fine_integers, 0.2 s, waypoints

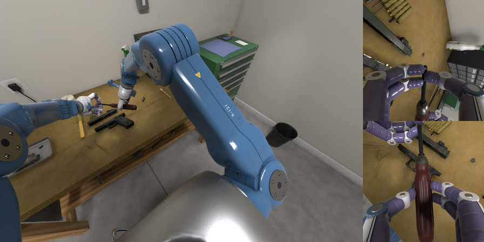R 709 -88 149, 28 37 -88, 74 -68 -5, 22, tips 0 -20 145, 12 19 146, -12 19 146. L 795 7 146, 60 -49 -63, 44 -46 77, 0, tips 0 10 130, 12 -7 131, -12 -7 131. Camera 139 -47 620, 48 -39 -79, -61 -79 1
70858,-8763,14873,-26050,-11257,-6117,2194,0,-2005,14481,1152,1890,14611,-1151,1909,14629,79500,707,14644,21209,9111,5126,0,0,1010,12984,1152,-654,13058,-1152,-728,13103

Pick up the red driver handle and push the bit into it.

70904,-8803,14876,-26052,-11244,-6116,742,0,787,13104,1152,-278,13695,-1151,-378,13720,79461,479,14640,21245,9145,5121,0,0,-595,11660,1152,730,12156,-1152,559,12364
